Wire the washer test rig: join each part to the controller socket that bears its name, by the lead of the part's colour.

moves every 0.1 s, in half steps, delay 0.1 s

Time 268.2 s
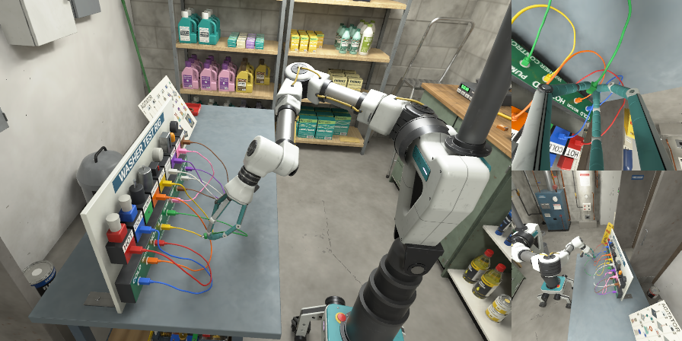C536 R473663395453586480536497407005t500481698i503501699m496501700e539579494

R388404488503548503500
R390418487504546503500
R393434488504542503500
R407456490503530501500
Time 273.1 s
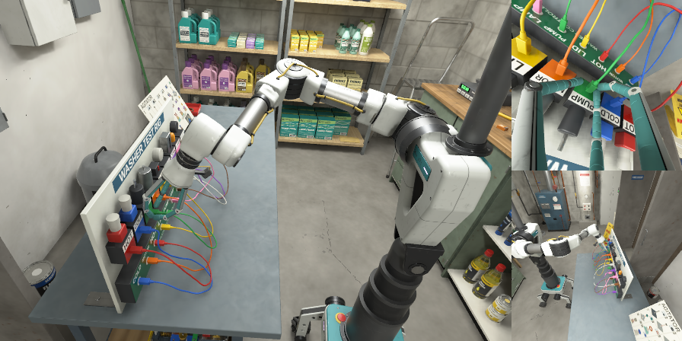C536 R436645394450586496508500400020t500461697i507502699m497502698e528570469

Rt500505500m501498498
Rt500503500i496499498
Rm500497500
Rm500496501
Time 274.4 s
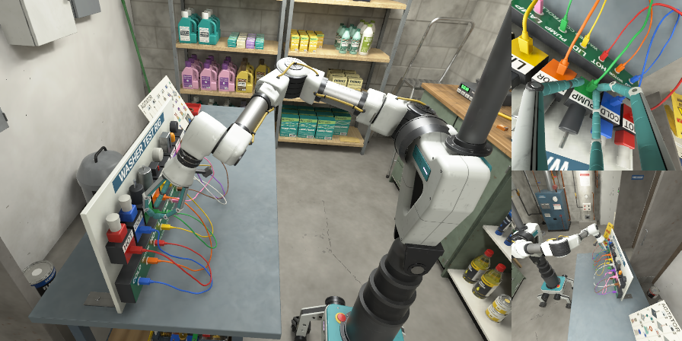C536 R437643394450586496508500400017t500465697i506503699m496500696e529569470

R580450492500502491500t500497501m501502502e520454519
R602464488500504487500t500496502m501502503
R620488484501506482500m501502502
R628506480501506479500t500498501
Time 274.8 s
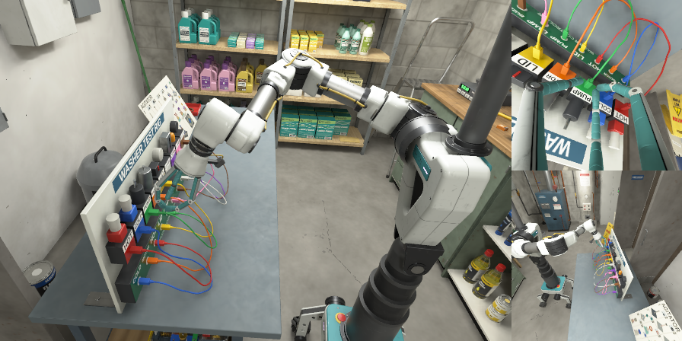C536 R448635393452588496507500400020t500462699i506503699m496500697e532562473

R629520480501506479500
R629524480501506479500e507488506
R631526479501506479500e506488504
R632526480501506478500e506488504
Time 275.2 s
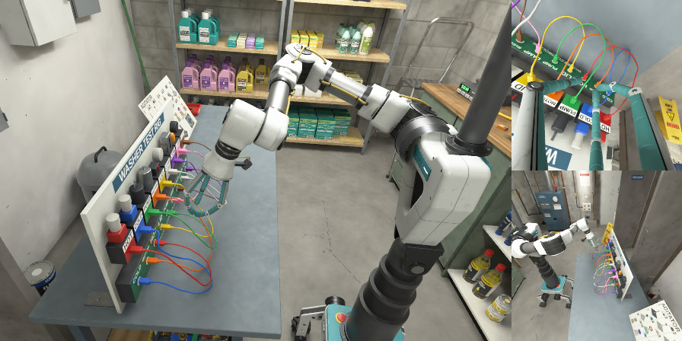C536 R468638390461592498504499400021t500460699i506503699m495501698e533560475

R632524480501506478500
R632524480501506478500
R632522480501506479500
R630520481501506479500
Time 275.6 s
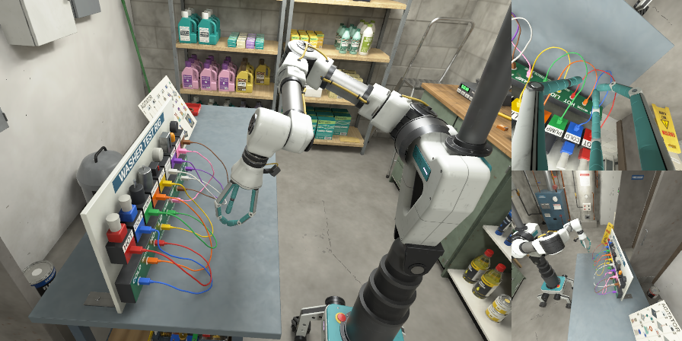C536 R490642388472596499500499400021t500460699i506503699m495501698e534558475

R618516483501506484500e500494496
R601514484501504488500
R568510490501502493500
hold
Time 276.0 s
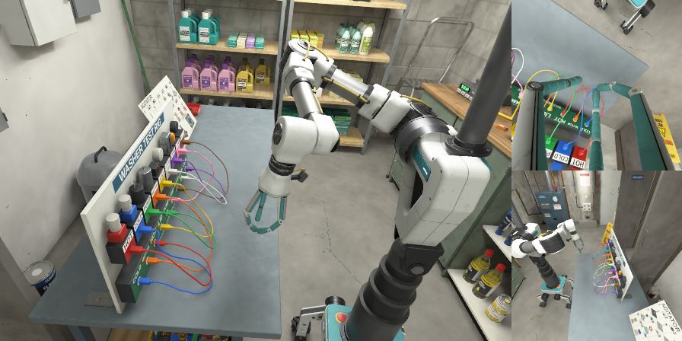C536 R509646385481598500497500400021t500460699i506503699m495501698e534557474

hold
R505498497
hold
hold
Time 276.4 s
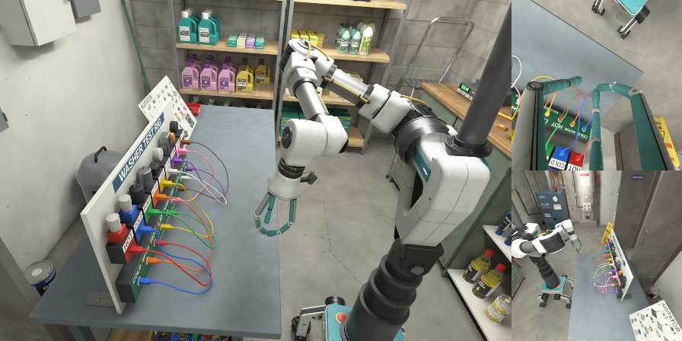C536 R514646385482598501497500400021t500460699i506503699m495501698e534557474

Rt500499500i498499499m501501500
Rt500486503i516510506m483512507
Rt500467504i538522508m461524509
Rt500452500i567539502m433539502
Ri557533495m442533495
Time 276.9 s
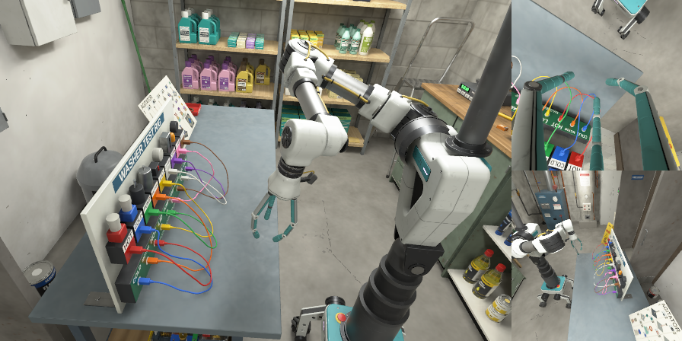C536 R514646385482598501497500400085t500433704i535520707m465520707e534557474

Rt500480496i536521492m464521492
hold
hold
hold
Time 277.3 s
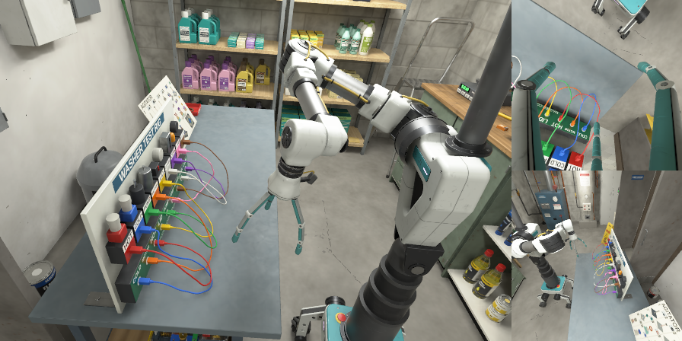C536 R514646385482598501497500400175t500404699i583548700m417548700e534557474

hold
hold
hold
hold
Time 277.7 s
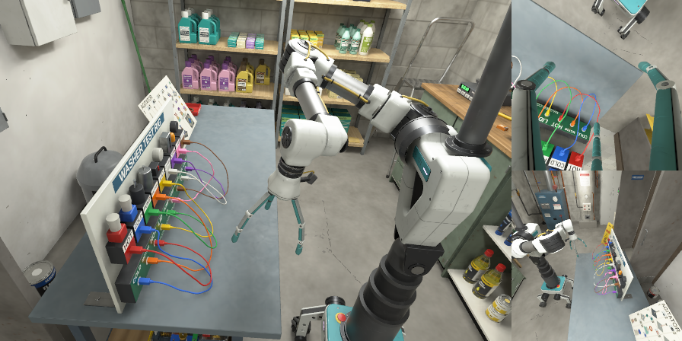C536 R514646385482598501497500400175t500404699i583548699m417548699e534557474

hold
hold
hold
hold
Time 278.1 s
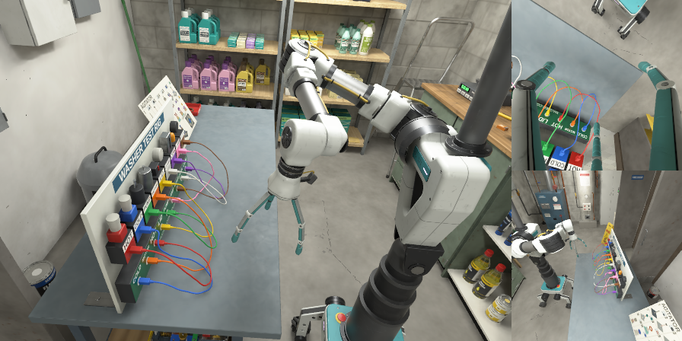C536 R514646385482598501497500400175t500404699i583548699m417548699e534557474

done
